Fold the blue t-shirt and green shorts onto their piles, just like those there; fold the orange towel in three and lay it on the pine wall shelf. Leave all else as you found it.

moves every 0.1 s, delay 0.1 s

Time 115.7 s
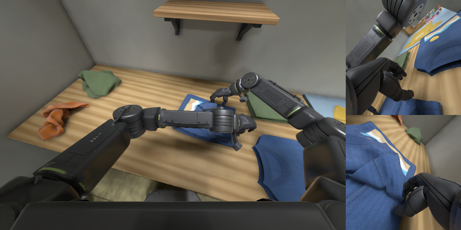C553 R563624362500600500410499544035t513515605i517564605m503563605r489564602l477565591e606576284 L573609309532594511411533468035t513485605i518437605m503437605r490437602l477435592e463583303 E500552

R517499496i500499500m501500500 L481487507497486505500e493484507
R518499496 L480488508497486505500e494483507
R518498496 L479489509497486505500e493481507
R517499496 L479490509497486505500e493480507
R516499496 L480490508497487504500e494479506
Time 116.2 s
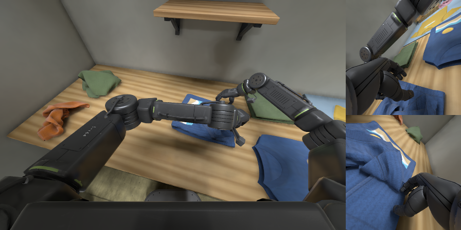C553 R571624361500600500410500544035t513515605i517563605m504563605r489564602l477565591e609575281 L564604313523597512418525449035t513485605i518437605m503437605r490437602l477435592e460575307 E500552

R511499496 L486493506498491503500e497485504
L492496503e499491502
Le500496501
hold
hold
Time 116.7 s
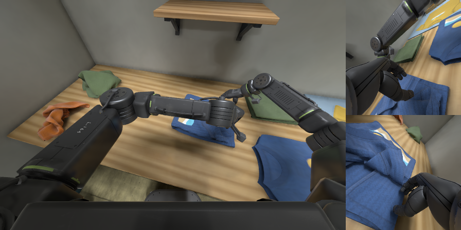C553 R575624360500600500410500544035t513515605i517563605m504563605r489564602l477565591e610575280 L560602315518598512423522440035t513485605i518437605m503437605r490437602l477435592e459569308 E500552

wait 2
R504499498 L493497502499495501500
R509499498 L486495506497490503500e496487503
R513499497 L482493509496487504500e497478504
R513498497 L481493510497486505500e498472504
R512496497 L482495510497485505500e500471503
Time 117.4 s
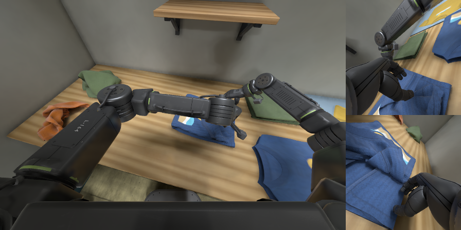C553 R577624360500600500410500544035t513515605i517563605m504563605r489564602l477565591e610575279 L557601317515598510427518434035t513485605i518437605m503437605r490437602l477435592e458566309 E500552

R511493498 L482496510497485505500e502471502
R511490498 L484497509497485504500e503472502
R510486498 L485497509497485504500e503480501
R510482498 L487498508497485503500e503487500
R509479498 L487498507498484502500e504487499
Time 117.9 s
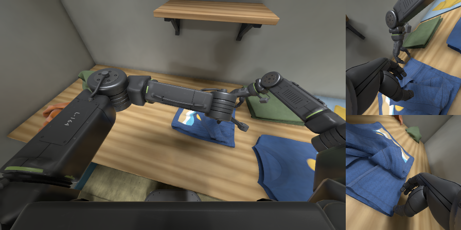C553 R582621359500600500410500544035t513515605i517563605m504563605r489564602l477565591e612573278 L549600321507599508443510419035t513485605i518437605m503437605r490437602l477435592e457555310 E500552

R508478498 L487499507498484501500e503484499
R507479499 L488499507499484500500e503487499
R505480500 L488499507499485500500e503491499
R503481501 L489499507499485500500e503492499
R501483501 L489500507499485500500e505487498
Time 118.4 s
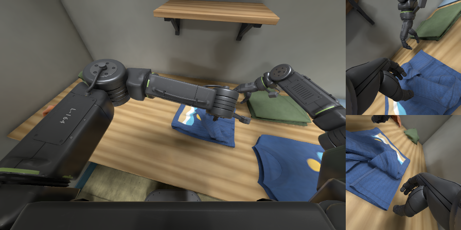C553 R586613359500600500410500544035t513515605i517563605m504563605r489564602l477565591e613570277 L544600324504600506462507408035t513485605i518437605m503437605r490437602l477435592e458549310 E500552

R498484503 L489499507499485500500e506481497
R495485504 L489499507499485500500e507478496
R492485505e495490509 L490499507499485500500e507480495
R489485506e495488510 L490499506499485500500e509481495
R488486507e494489511 L491499506499486500500e509483495
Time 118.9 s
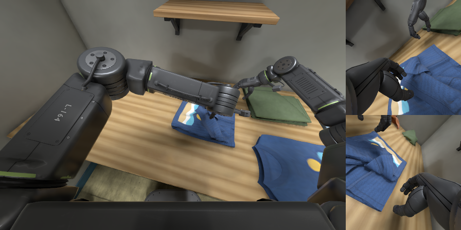C553 R585607361500600500410500544035t513515605i517563605m504563605r489564602l477565591e612568279 L540600328502600505483505402035t513485605i518437605m503437605r490437602l477435592e460542309 E500552

R486488507 L491499506499486500500e510482494
R486490507 L492499506499487501500e510485494
R485491507500500500500 L493499506499487501500e511487494
R486494506 L493500505499487500500e511488494
R487495505500501500500e494494508 L494499505499487500500e510489494
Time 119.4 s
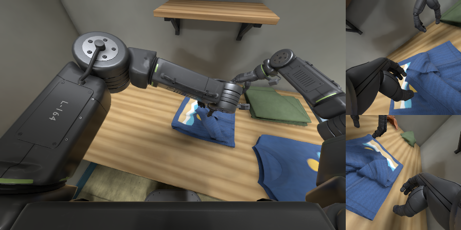C553 R580602364500600500410500544035t513515605i517563605m504563605r489564602l477565591e610564283 L537600330501600504503504400035t513485605i518437605m503437605r490437602l477435592e464535306 E500552

R487497504500502500500e496493506 L494500504499488500500e510491495
R488498504500503500500 L494499505499488500500e510493495
R488498504500503500500 L495500505499488500500e509494495
R488499504500503500500 L496499504499488500500e511494494
R487498504500503500500 L496500504499489500500e511494494
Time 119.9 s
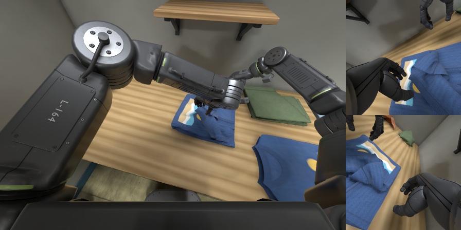C553 R575601367500600500411500546035t513515605i517563605m504563605r489564602l477565591e608562285 L535600333501600502522502402035t513485605i518437605m503437605r490437602l477435592e468531304 E500552

R487498503501503500500 L496499503500490500500e510495495
R487498503501503500500 L497500503500490500500e511496495
R488499503500503500500 L497500503499490500500
R489499503500503500500 L498500503499491500500e511498495
R489499503500503500500 L498500503499491500500
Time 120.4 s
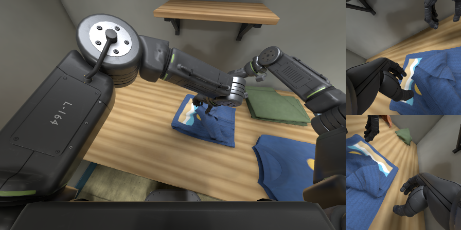C553 R570601369500600500413500550035t513515605i517563605m504563605r489564602l477565591e607562287 L534601335500600501537501407035t513485605i518437605m503437605r490437602l477435592e472529302 E500552

R489499502 L498500503500492500500e511497494
R492499500500502500500
hold
R498499499 L499499499500499500500
hold
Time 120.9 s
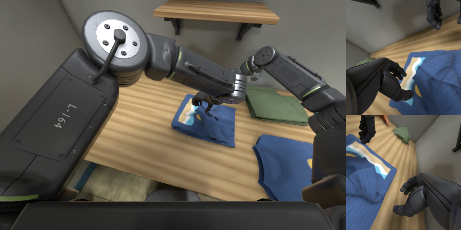C553 R567601370500600500415500553035t513515605i517563605m504563605r489564602l477565591e606562288 L534601336500600500545500411035t513485605i518437605m503437605r490437602l477435592e475527300 E500552

hold
hold
B499499503
B497495513
B495489527
B492482542
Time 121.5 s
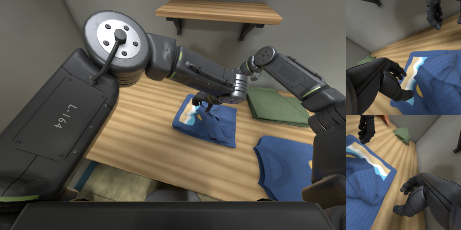C553 R567601370500600500415500553035t513515605i517563605m504563605r489564602l477565591e606562287 L534601336500600500546500411035t513485605i518437605m503437605r490437602l477435592e476527300 E500552

B490477554
B488473563
B487471570
L498499499 B486469574
B487469575
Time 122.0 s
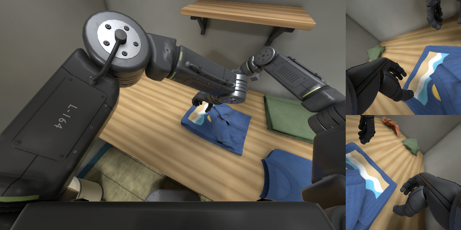C553 R567601370499600500415500553035t513515605i517563605m504563605r489564602l477565591e606562286 L534601336500600500546500411035t513485605i518437605m503437605r490437602l477435592e476527301 E500552

B487470573
B488472568
B489475559
B491480548
B493486536
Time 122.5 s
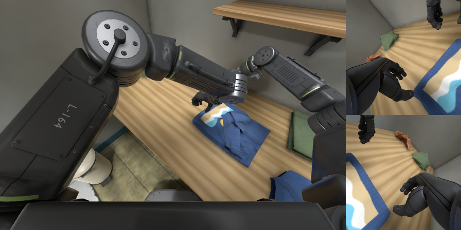C553 R567601370500600500415500553035t513515605i517563605m504563605r489564602l477565591e606562287 L533601336500600500546500411035t513485605i518437605m503437605r490437602l477435592e475527301 E500552

B496491522
hold
hold
hold
hold
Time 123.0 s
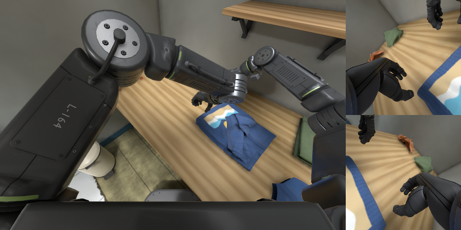C553 R567601370500600500415500553035t513515605i517563605m504563605r489564602l477565591e606562288 L533601336500600500546500411035t513485605i518437605m503437605r490437602l477435592e475527300 E500552

hold
hold
hold
R502504497500501500500t500499500i500501500m500501500r500501500l500501500 L500504500500501500500t500501500r500499500l500499500
R504508495500503500500t500494500i500507500m500507500r500506500l500507500 L501509502500503500500t500506500i500494501m500494500r500494500l500496500e500511504
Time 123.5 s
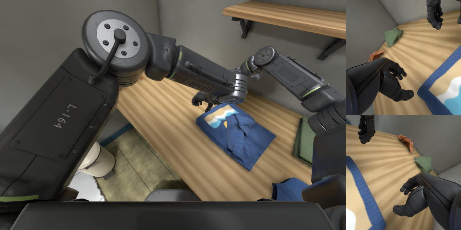C553 R567601370499600500415500553035t513515605i517563605m504563605r489564602l477565591e606562288 L533601336500600500546500411035t513485605i518437605m503437605r490437602l477435592e475527300 E500552

R507513493500504500500t500493500r500507500l501506500 L502515503500504500500t500507500i500493501m500493500r500493500l500493500e499518507
R509516492500505500500 L502518503500505500500i500494500e498523509
R509519491500506500500l500502500 L502520504500505500500e497526509
R508520492500506499500 L502522503500506500500e497526508
R508522493500507499500 L502523503500506500500e497526507
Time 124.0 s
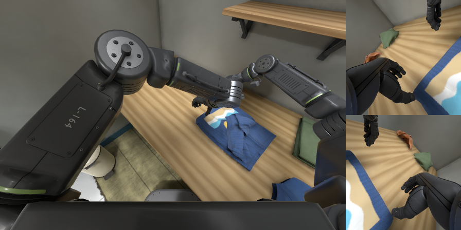C553 R571607367499600500419500558048t513509605i517570605m504570605r489571602l477572592e609564284 L535607338500600500540500408049t513491605i518430606m503430605r490430602l477428592e475534302 E500552

R506523494500507499500 L501524502500506499500e496526507
R504524495501506500500 L500525501500505499500e496529507
R502525496501505500500 L500525500501504500500e496528505
R500525498 L499525500501503500500e498528504
R500524499 L499524500e500524502
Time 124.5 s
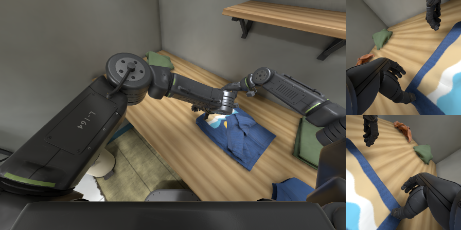C553 R573618366500600500424500565049t513509605i517570605m504570605r489571602l477572592e611568281 L535618339500600500533500406049t513491605i518430605m503430605r490430602l477428592e473545305 E500552

R499523499 L499522499e500521501
R499521499 L499521499e501520501
R499519498 L499518498e501520499
R499516498 L499516499
R499510499 L499510499
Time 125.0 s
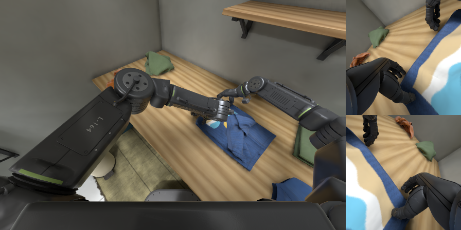C553 R573627366500600500425500566049t513509605i517570605m504570605r489571602l477572592e610572281 L535627339500600500532500405049t513491605i518430605m503430605r490430602l477428592e473554306 E500552

hold
hold
hold
Lt500500499
R500503499
Rt500506500i500495500m500495500r500495500l500494500 L500503499t500495500i500505500m500505500r500505500l500505500
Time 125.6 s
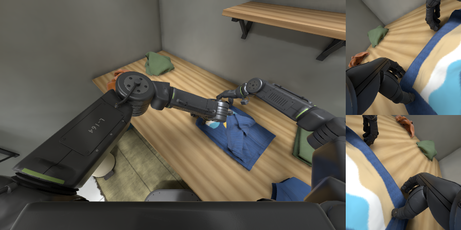C553 R573629366500600500425500566049t512508604i517570605m504570605r489571602l477572592e610573282 L536629339500600500532499405049t512491604i518430605m503430605r490430602l477428592e473556307 E500552

R501503498 L500503497
R502503497i500495500m500495500r500495500l500495500 L500503496t500494501i500505500m500505500r500505500l500505500
R502503497t500505500i500495500m500495500r500495500l500495500 L500503496i500505500m500505500r500505500l500505500
R502503497t500505500i500495500m500495500r500495500l500494500 L500503497t500496500i500505500m500505500r500505500l500505500
R502503497i500495500m500495500r500495500 L500503496t500496500i500505500m500505500r500505500l500505500
